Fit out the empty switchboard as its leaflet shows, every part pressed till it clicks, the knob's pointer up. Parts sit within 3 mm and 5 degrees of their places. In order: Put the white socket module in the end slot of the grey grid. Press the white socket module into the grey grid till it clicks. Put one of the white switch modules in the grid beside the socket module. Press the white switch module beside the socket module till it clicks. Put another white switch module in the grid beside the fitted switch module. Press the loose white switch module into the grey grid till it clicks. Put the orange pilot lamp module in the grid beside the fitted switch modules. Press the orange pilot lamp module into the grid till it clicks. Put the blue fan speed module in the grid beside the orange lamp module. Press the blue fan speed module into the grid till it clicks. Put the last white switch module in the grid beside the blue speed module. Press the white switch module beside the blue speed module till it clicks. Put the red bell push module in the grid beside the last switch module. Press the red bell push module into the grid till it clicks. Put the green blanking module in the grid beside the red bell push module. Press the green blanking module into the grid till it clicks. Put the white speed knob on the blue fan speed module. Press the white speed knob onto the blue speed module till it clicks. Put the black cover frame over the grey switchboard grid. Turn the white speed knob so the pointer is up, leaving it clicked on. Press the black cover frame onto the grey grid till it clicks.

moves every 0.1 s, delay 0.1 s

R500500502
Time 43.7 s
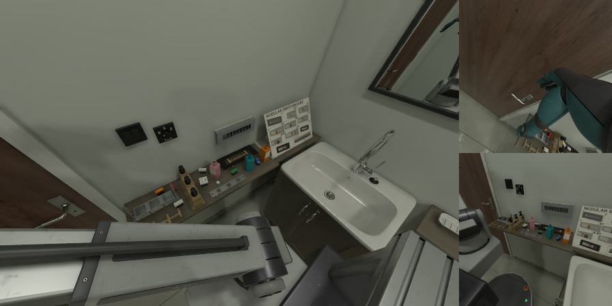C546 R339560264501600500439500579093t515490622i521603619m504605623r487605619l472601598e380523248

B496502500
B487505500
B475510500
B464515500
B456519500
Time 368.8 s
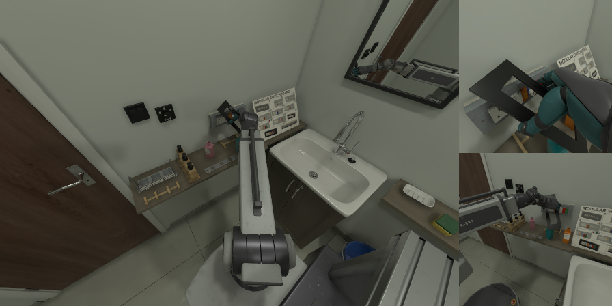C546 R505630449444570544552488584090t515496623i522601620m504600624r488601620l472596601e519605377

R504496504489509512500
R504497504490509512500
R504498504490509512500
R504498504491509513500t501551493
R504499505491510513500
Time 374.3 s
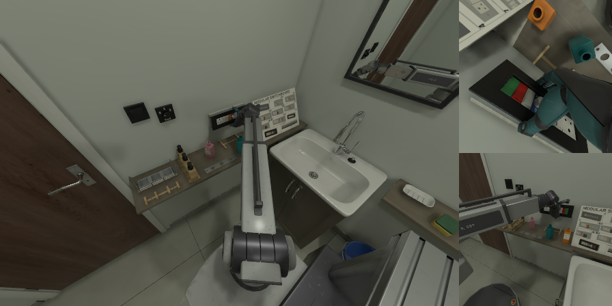C546 R507641469448512585506599490090t515495623i522601620m504600623r488601620l472596601e525610403

R498502503506500503500
R498502503503500502500
R499501502
hold
hold
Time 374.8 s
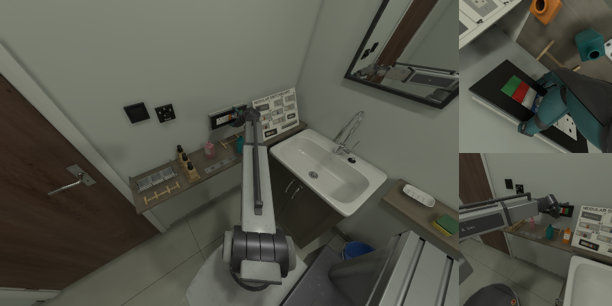C546 R506641470448503585502600498090t515495623i522601620m504600623r488601620l472596601e526613402

R499501501
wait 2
Rt501538498i499479504m500489501r500493502
Rt500513501i500493502m500496500r500498501
Rt500499500i500500499m500501500r500501500
Rl500501500
Rt500501500i500501499m500501500r500501500
R499500501t500501500m500501500r500501500l500502499
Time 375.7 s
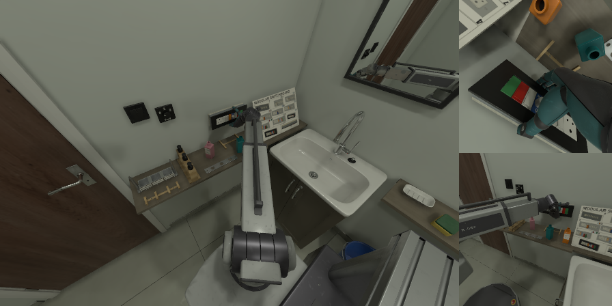C546 R506642470448503585502600497093t515492622i521602619m504601623r488602620l472596601e526613402

Rt500499499i500504499m500503500r500503500l500503499
Rt499494497i500506497m500508497r500507497l500505497
Rt500492496i500506497m500509497r500507496l501504497
Rt500494497m500506497r500505497l500508495
Rt501498499
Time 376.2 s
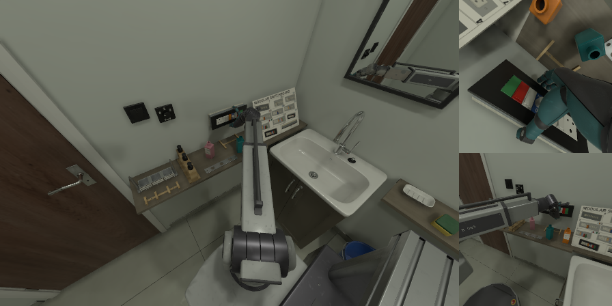C546 R506642470448503585502600497093t515486619i522609616m504609621r488609617l472602598e526613402

R501500499m500501499r500501500
R502500496r500501500
R504500492t500499500
R507500489
R509500487
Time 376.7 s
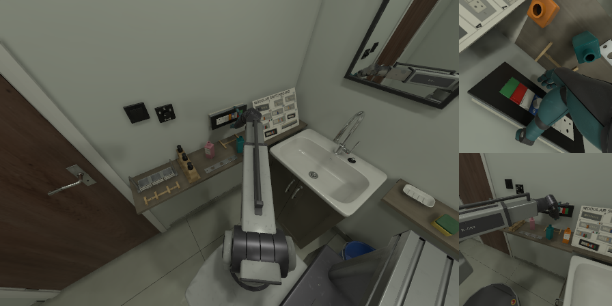C546 R508642468448503585502600497093t515484619i522610615m504611619r488612616l472607595e527613400

R509500486
R508500487
R507500490
R504500493
R502500496
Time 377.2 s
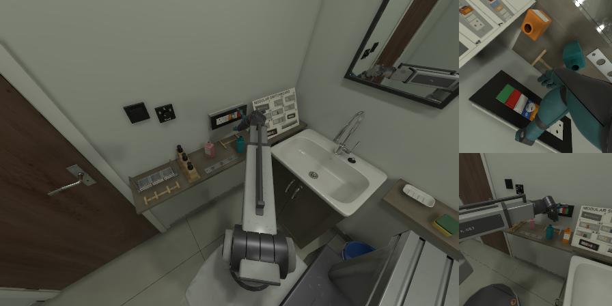C546 R512642461448503585502600497093t515484619i522610615m504611619r488612616l472607595e530613393

hold
hold
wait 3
R498501501
hold
hold
